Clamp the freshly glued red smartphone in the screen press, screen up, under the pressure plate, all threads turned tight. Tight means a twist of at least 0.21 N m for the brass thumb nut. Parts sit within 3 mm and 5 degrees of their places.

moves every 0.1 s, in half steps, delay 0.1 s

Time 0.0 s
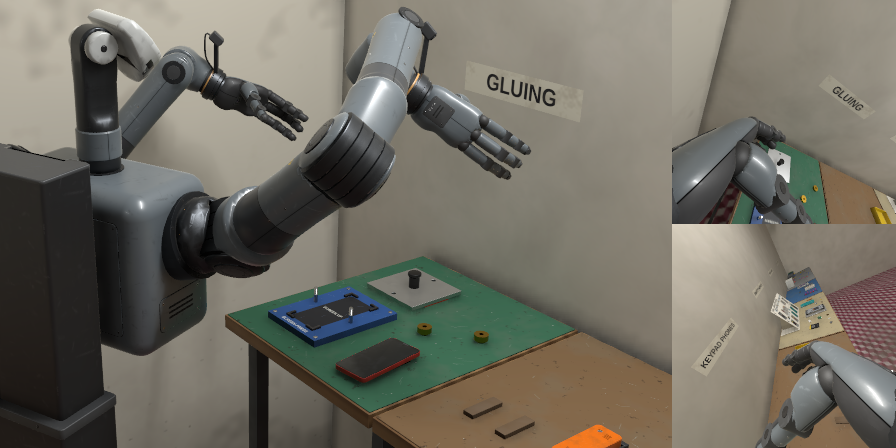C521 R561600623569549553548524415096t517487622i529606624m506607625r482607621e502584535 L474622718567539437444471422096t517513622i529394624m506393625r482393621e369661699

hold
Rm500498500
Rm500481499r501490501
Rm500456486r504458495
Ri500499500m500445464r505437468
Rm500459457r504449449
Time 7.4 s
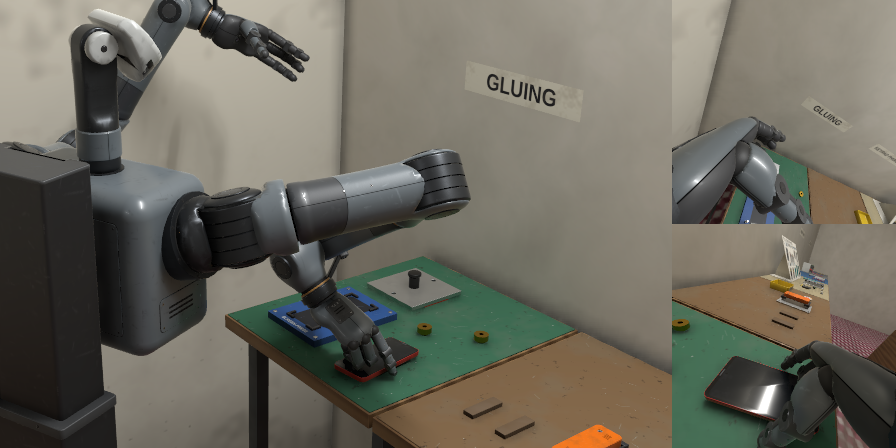C521 R516706636527593524562502421059t517495623i528597625m506544574r487541566e535611595 L474592718567539437444471423096t517513622i529394624m506393625r482393621e378641706

Rt500506500i500496500
Ri500496500
Rt500505500i500496500
Rt500505500i500496500
Rt499505500i500501500
Rt500505500i500495500
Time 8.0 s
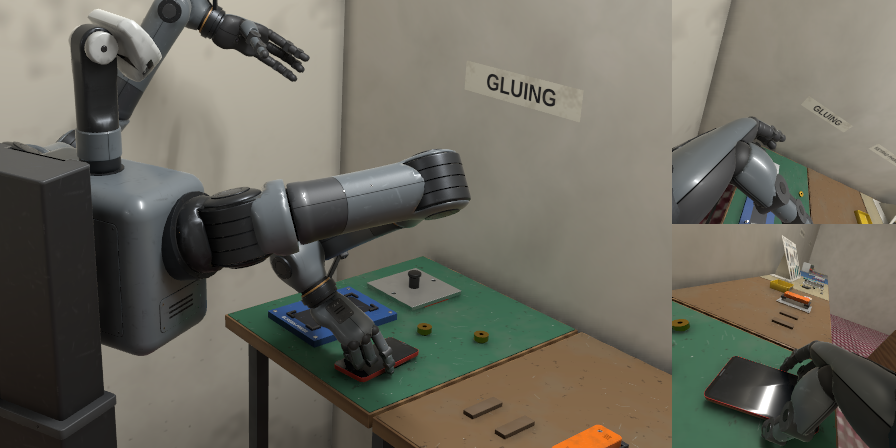C521 R516706636527593524562502421046t517505624i528591625m506544574r487541566e535611595 L474592718567539437444471423096t517513622i529394623m506393625r482393621e378641706

Rt501518500i499482500m500500498r500500498
Rt502529497i498469497m500500497r500500497
Rt502533495i497466495m500500497
R500496500t503533495i497466495m500500497r500500497
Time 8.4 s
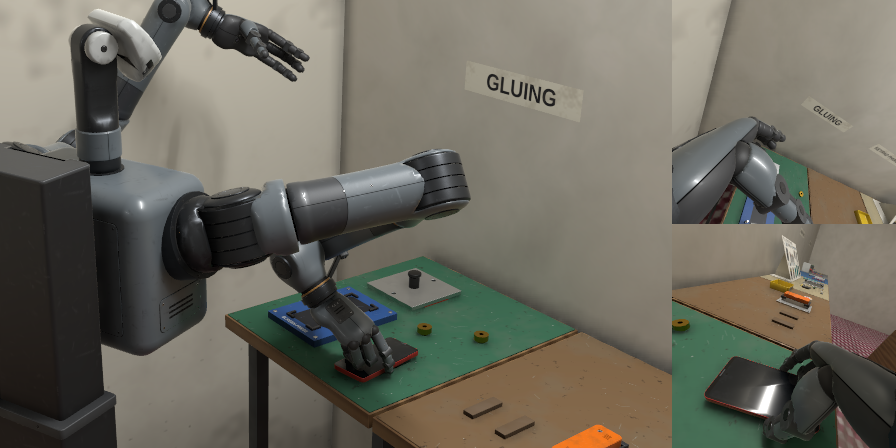C521 R516705636527593524562502421043t516508624i527589625m506544573r487541565e535611595 L474592718567539437444471423096t517513622i529394623m506393625r482393621e378641706

R498484501m500500497r500500497
R497464503t506533495m500500497
R495432510m500500497r500500497
R488410523500502500500
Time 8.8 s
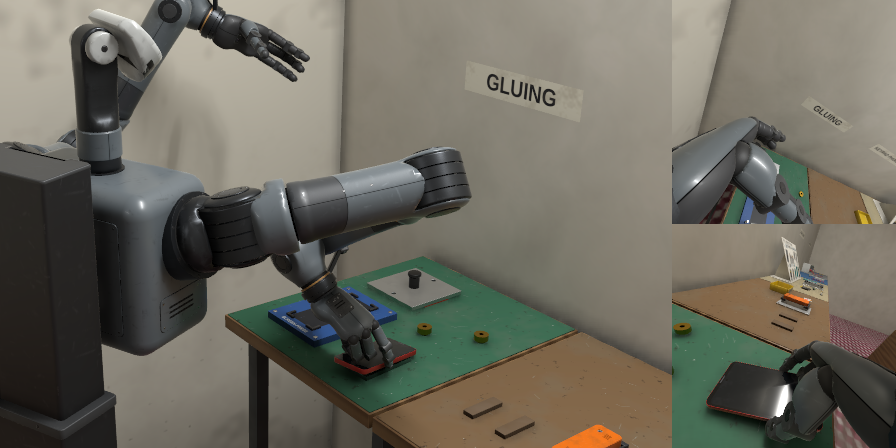C521 R516702636527593524562502421042t513508624i527589625m506544569r487541561e535610594 L474592718567539437444471423096t517513622i529394623m506393625r482393621e378641706

R472430560500504497500t508533495m500500497r500501497e485470544
R456464597500508497500e473492604
R448486618500510497500e458502627
R446498622500510497500m500501498r500501498e444500626
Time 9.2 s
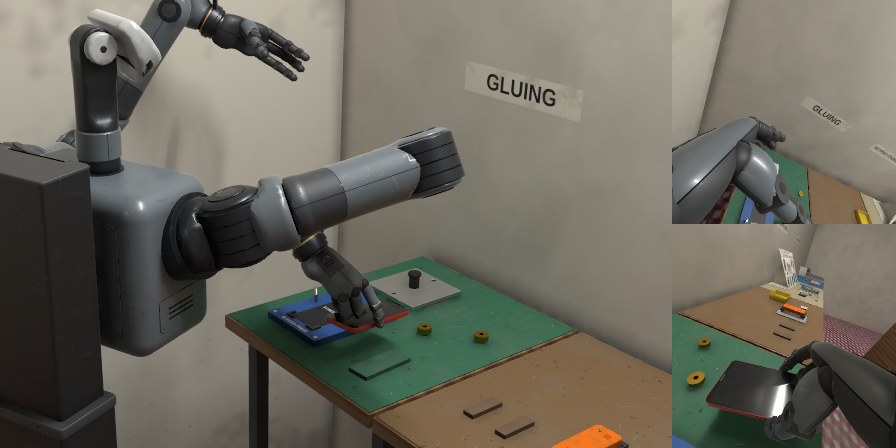C521 R510687648529593523559502419042t515508624i527589625m506544566r487541558e532604602 L474591717567539437444472422096t517513622i529394623m506393625r482393621e378641706

R446504619502508496500e428492619
R448510609505508496500e423500604
R462536582503506497500
R477560553
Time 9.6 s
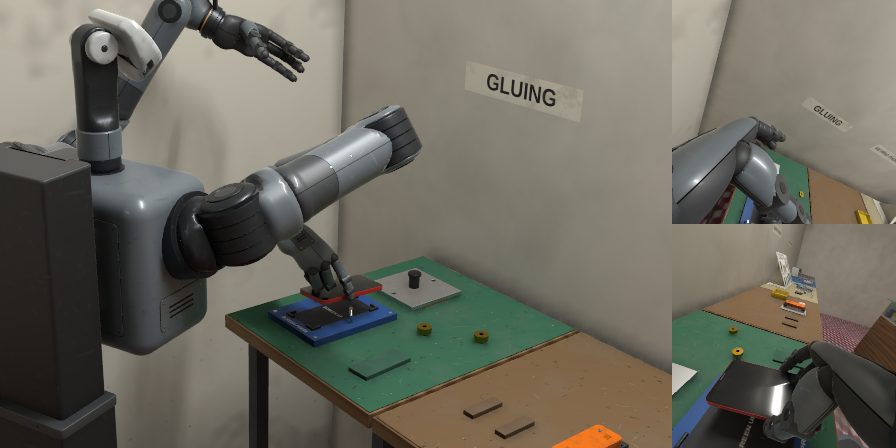C521 R498688673532592521553501415043t516508624i527589625m506545564r486542556e517604629 L474592718567539437444471422096t517513622i529394623m506393625r482393621e378641706

R492558525503500500500
R501538504
R502518496
hold
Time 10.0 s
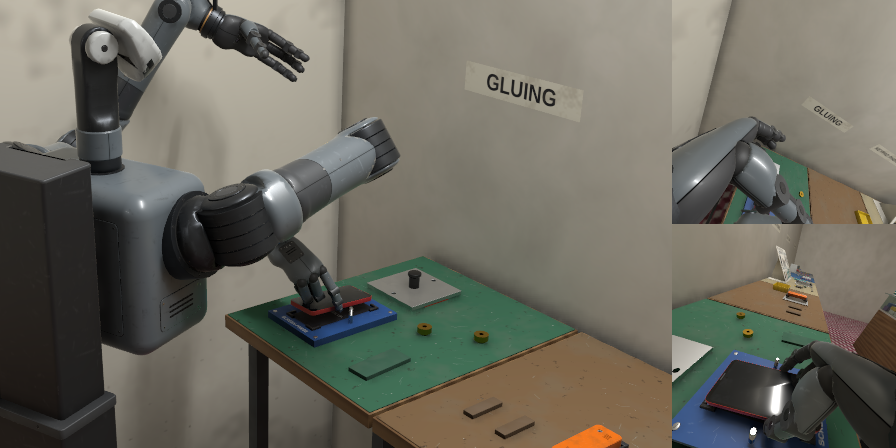C521 R495699681533592521551501414043t516508624i527589625m506545564r486542556e512612636 L474592718567539437444471422096t517513622i529394623m506393625r482393621e378641706

hold
hold
R504500502501502502500
R507500502501504502500
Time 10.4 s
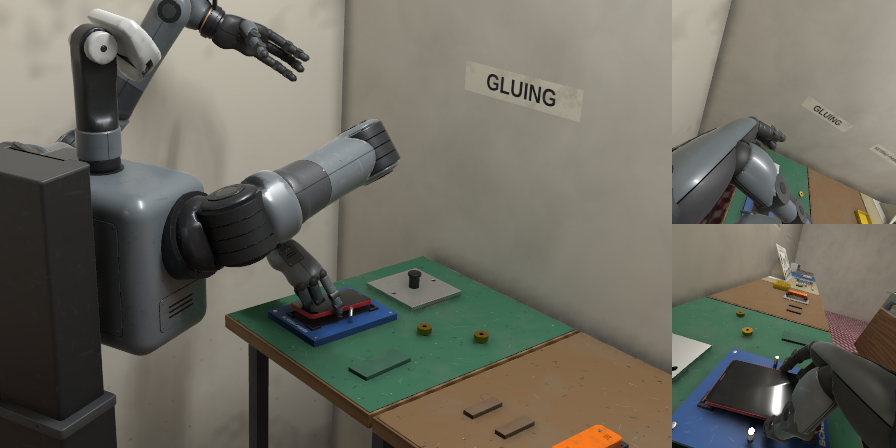C521 R495700681533592521552501414043t516508624i527589625m506545564r486542556e512612636 L474592718567539437444471423096t517513622i529394623m506393625r482393621e378641706

R504498502501504502500
R500500500
R500504500
R502508499t507534494i497466495
